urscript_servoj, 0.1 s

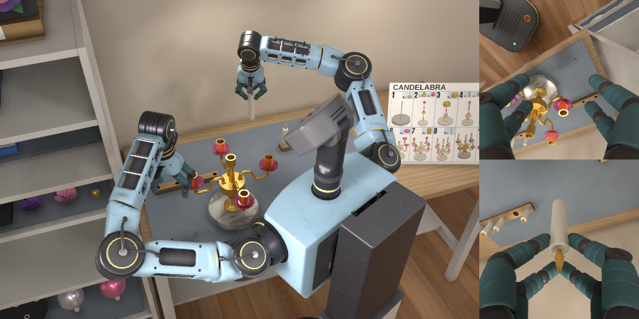R joints 123 33 -107 77 98 -96 -8, 573 -228 348, 23 -21 -95, 68 74 0, 15, tips 18 -15 130, 19 16 131, -19 6 128, -19 -6 128. L joints 125 62 -90 115 -61 104 93, 383 221 359, 6 -9 -99, 81 58 0, 65, tips 18 40 131, 19 -41 131, -19 -40 131, -19 40 131. Torso joints 647. Base. Camera -433 656 1285, 57 -47 -68, -65 -76 -3
servoj([2.1476, 0.5712, -1.8641, 1.3363, 1.7117, -1.6791, -0.1402]) # right
rq_move(221) # right
set_thumb([0.018, -0.015, 0.130]) # right
set_index([0.019, 0.016, 0.131]) # right
set_middle([-0.019, 0.006, 0.128]) # right
set_ring([-0.019, -0.006, 0.128]) # right
servoj([2.1809, 1.0821, -1.5794, 2.0041, -1.0727, 1.8109, 1.6310]) # left
rq_move(107) # left
set_thumb([0.018, 0.040, 0.131]) # left
set_index([0.019, -0.041, 0.131]) # left
set_middle([-0.019, -0.040, 0.131]) # left
set_ring([-0.019, 0.040, 0.131]) # left
set_torso([0.647])
set_base([0.000, 0.000, 0.0000])

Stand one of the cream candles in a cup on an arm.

servoj([2.1010, 0.4253, -1.8015, 1.2673, 1.7329, -1.6004, -0.3462]) # right
rq_move(255) # right
set_thumb([0.018, -0.004, 0.127]) # right
set_index([0.019, -0.003, 0.123]) # right
set_middle([-0.019, -0.002, 0.124]) # right
set_ring([-0.019, 0.002, 0.124]) # right
servoj([2.1810, 1.0829, -1.5790, 2.0039, -1.0720, 1.8108, 1.6305]) # left
rq_move(106) # left
set_thumb([0.019, 0.041, 0.131]) # left
set_base([0.000, 0.000, -0.0003])
